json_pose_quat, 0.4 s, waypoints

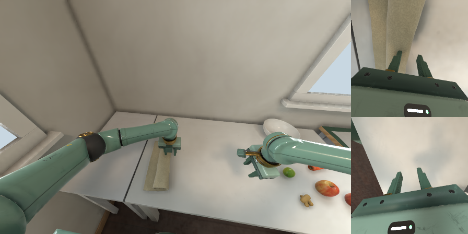R 402 -272 157, 14 0 -99, 98 17 14, 39. L 481 88 73, 0 1 -100, 6 -100 -1, 40. Base. Head 8 42. Camera 137 11 659, 74 10 -67, 14 -99 0
{"right": {"position": [0.402, -0.272, 0.157], "rotation": [0.056, 0.643, 0.763, 0.045], "gripper": 0.039}, "left": {"position": [0.481, 0.088, 0.073], "rotation": [0.003, -1.000, -0.028, -0.001], "gripper": 0.040}, "base": [0.000, 0.000, 0.000], "head": [0.138, 0.733]}

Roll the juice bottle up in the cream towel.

{"right": {"position": [0.403, -0.272, 0.157]}, "left": {"position": [0.480, 0.106, 0.072], "rotation": [0.001, -1.000, -0.028, 0.001]}, "head": [0.140, 0.732]}
